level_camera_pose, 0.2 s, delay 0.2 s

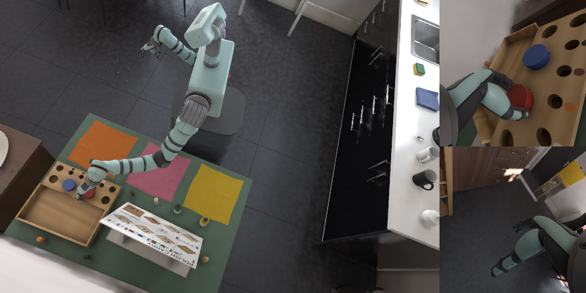R -172 1293 1155, 16 99 -3, -97 16 18, 81, tips 13 -10 103, 18 89 104, 3 90 105. L -384 1356 338, 3 100 -2, 75 0 66, 50, tips 13 -7 104, 18 -69 105, 3 -69 105. Base. Camera 2214, 17 89 42, 98 -19 0
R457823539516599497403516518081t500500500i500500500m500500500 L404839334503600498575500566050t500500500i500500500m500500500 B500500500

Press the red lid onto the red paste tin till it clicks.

R457823539515599497403516518081 L404839334503600498575500566037t500499500i500500501m500501500
